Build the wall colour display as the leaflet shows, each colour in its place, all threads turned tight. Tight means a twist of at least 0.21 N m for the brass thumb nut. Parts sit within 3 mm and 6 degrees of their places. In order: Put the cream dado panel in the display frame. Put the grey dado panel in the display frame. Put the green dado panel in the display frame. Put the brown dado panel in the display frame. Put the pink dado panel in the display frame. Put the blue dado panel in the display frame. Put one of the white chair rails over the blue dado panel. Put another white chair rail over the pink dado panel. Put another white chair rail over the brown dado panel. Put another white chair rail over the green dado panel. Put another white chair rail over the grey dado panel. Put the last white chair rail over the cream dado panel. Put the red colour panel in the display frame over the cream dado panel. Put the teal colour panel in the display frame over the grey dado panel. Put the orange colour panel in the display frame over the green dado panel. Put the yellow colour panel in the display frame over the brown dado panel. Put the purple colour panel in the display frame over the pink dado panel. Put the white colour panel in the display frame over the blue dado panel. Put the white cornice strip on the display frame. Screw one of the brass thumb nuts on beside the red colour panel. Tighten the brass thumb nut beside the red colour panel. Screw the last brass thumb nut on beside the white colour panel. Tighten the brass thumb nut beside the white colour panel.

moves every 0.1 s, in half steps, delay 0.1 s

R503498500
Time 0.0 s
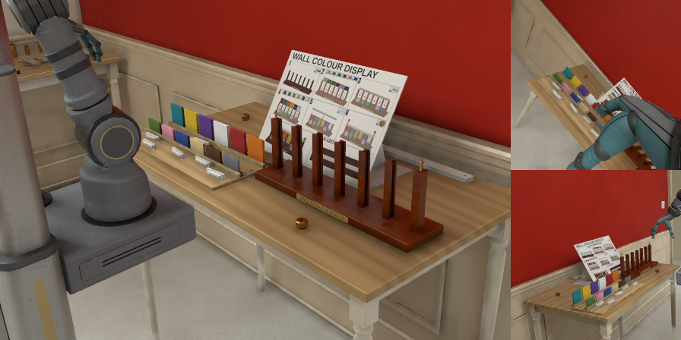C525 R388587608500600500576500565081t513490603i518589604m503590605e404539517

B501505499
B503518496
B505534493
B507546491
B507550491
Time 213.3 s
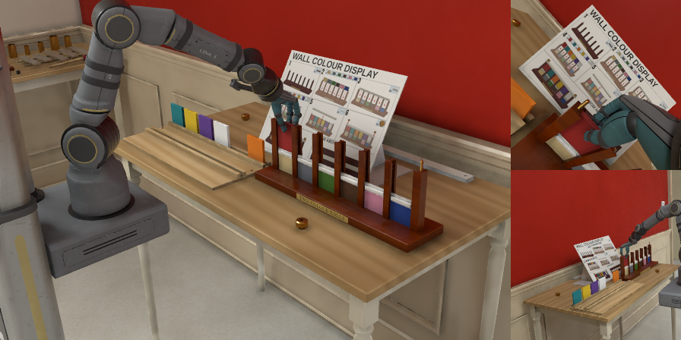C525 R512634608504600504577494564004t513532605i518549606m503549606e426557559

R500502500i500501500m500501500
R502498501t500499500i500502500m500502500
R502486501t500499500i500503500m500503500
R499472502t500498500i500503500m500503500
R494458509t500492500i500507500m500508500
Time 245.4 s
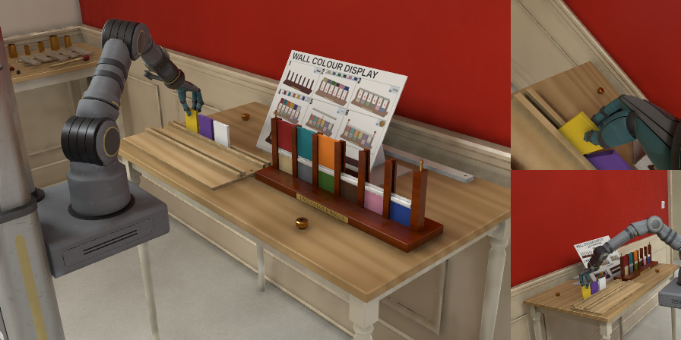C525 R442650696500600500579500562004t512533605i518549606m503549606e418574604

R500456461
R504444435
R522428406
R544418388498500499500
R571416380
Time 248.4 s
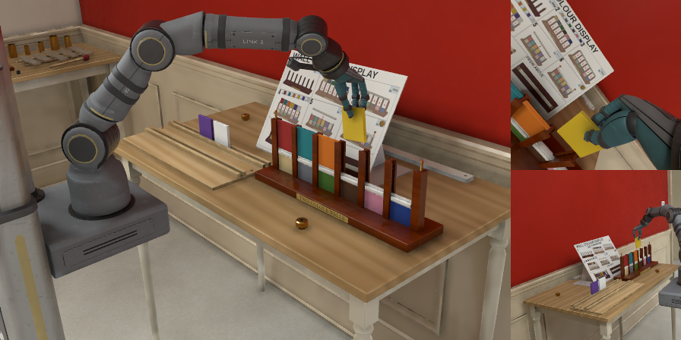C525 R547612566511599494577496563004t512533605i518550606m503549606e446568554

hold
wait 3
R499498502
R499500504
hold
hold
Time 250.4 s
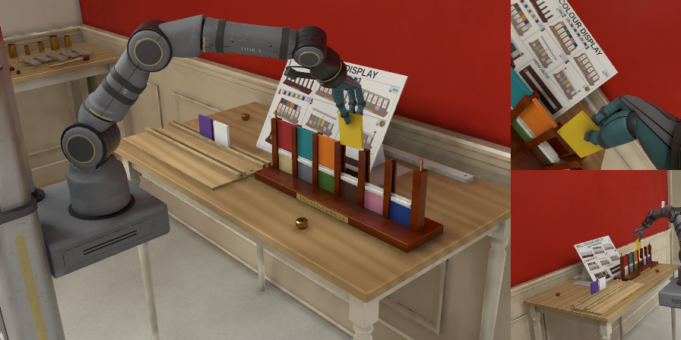C525 R546615565510599501574492567004t512533605i518550606m503549606e446569551

R506508491512500509500
hold
hold
hold
R502506501
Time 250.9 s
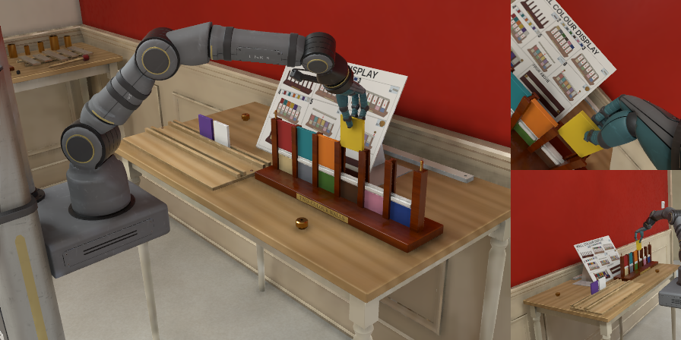C525 R546617564505600507575491566004t512533605i518550606m503549606e449571549

R502514501
R502530501501500503500
R501544498
R503558499
R500564500
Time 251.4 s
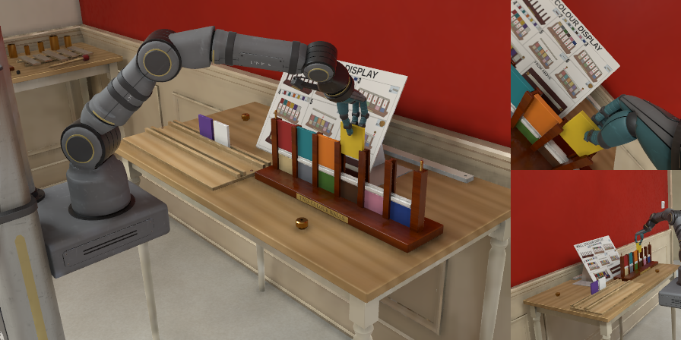C525 R547622564504600507575492566004t512533605i518550606m503549606e449572549

R500556500
R499546502
R500532500
R500520500
R500510500
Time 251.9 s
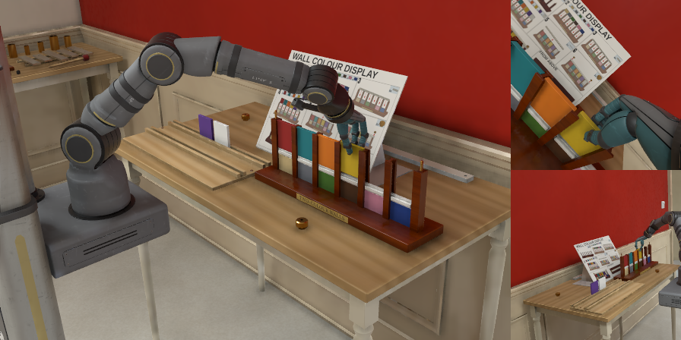C525 R547633564504600507575492566004t512533605i518550606m503549606e451573548

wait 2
R502502501t499502499i500497499m500497498
Rt500501500i500499500m500499500
R500500500t500499500i500501500m500501500
R500496500i500502500m500502500
R500486500t500499500i500503500m500502500
R499472502t500498500i500503500m500503500
R491458512t500494500i500505500m500505500
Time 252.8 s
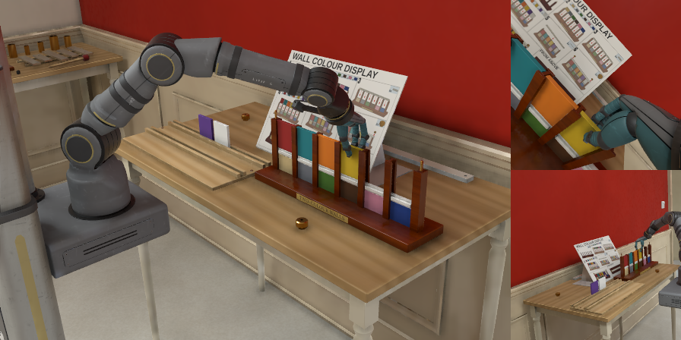C525 R547633564504600507575492566008t512531605i518552606m503551606e450573548

R478452528t500489500i500508499m500510500
R456456556t500485500i500512499m500514500
R433464583t501487499i500511499
R412476607497500501500i500507500m500506500
R402486623
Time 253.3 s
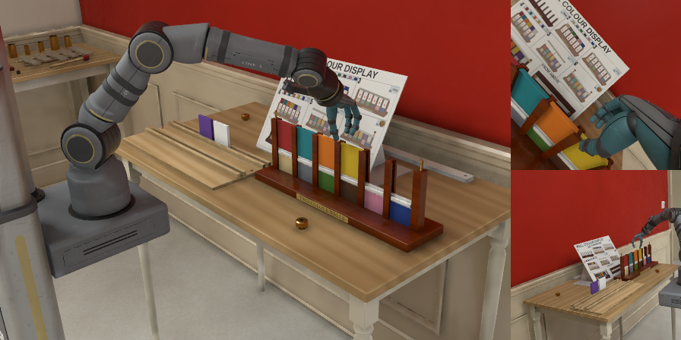C525 R538624574505600507575492566037t512516605i518564605m503565606e440564553

R397496629497502503500
R397504631
R396508633499502504500
R397510631497502503500
R398512634497502503500
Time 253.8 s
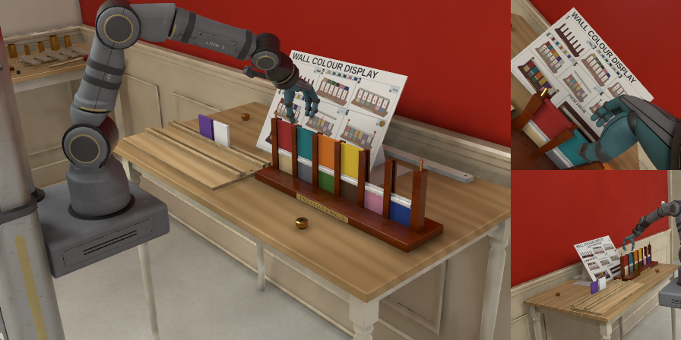C525 R516624602504600505576494565040t513513604i518566606m503566606e423556561

R399514632
R399518632497502503500
R399518632
R399522632497502503500
R399522632
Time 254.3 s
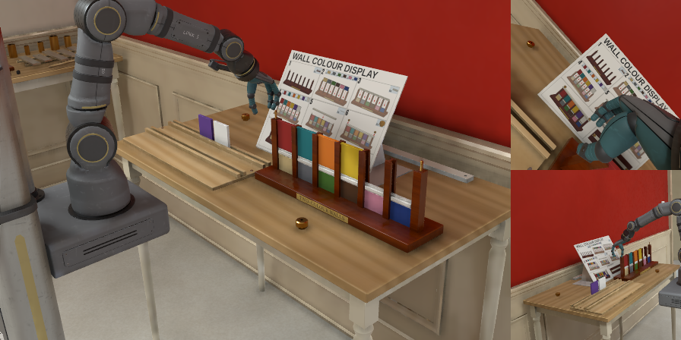C525 R496627628502600502577497564040t513513604i518566606m503566606e417554565

R399526630499502502500
R399528630499502502500
R398534628499502502500
R401538625499502502500e520526570
R411540611
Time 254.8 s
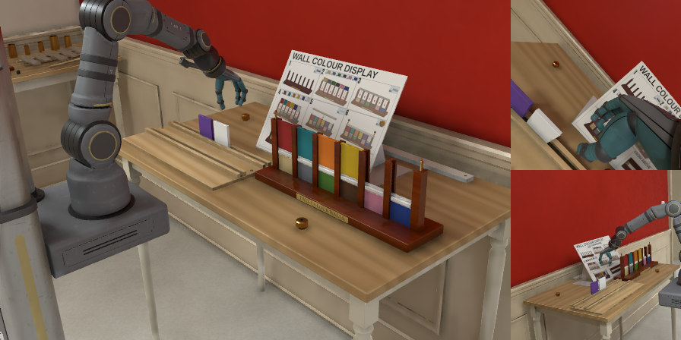C525 R471634660501600500577499563040t513513604i518566606m503566606e419558578

R425540593500502500500
R446536565
R467528541
R486516518
hold
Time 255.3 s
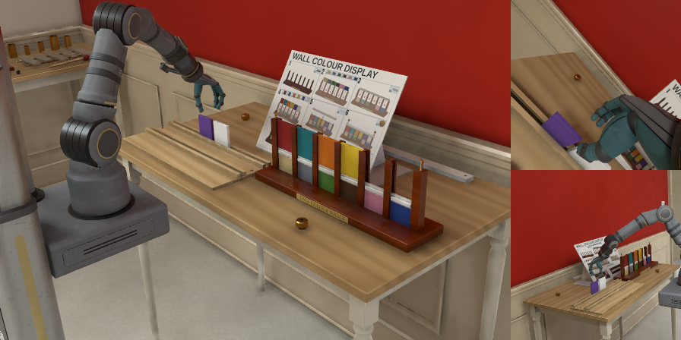C525 R458641676501600500578500563040t513513604i518566606m503566606e420562588

R500502500
hold
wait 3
R503498497
hold
hold
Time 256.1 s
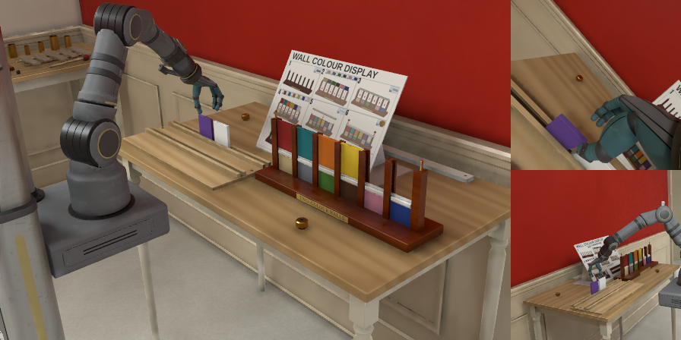C525 R457642677501600500578499563040t513513604i518566606m503566606e420563589

hold
R499504504t500503501i500496500m500496500
R495508507499500502500t500509501i500491500m500491500
R490520513t500502500i500497499m500499499
R488530519t500507499i500495499m501497499
R489540517t500503500i500495500m500495500
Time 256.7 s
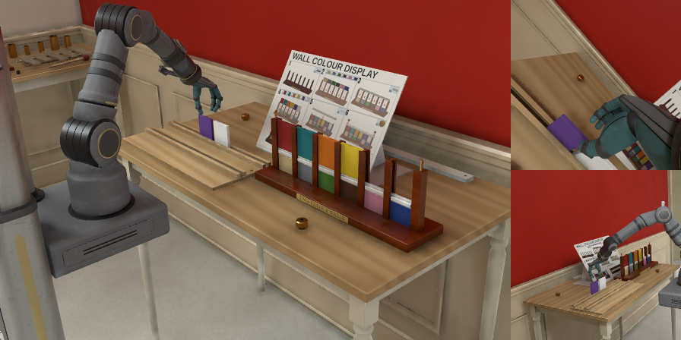C525 R456644678500600500578500563030t513518605i518560605m503561605e421564591

R493544512t500504500i500496500m500495500
R496538505t500503500i500496500m500495500
R499526502m500499500
R500514500t500506498i500496499m500498499
Rt499500500i500501500m501500500
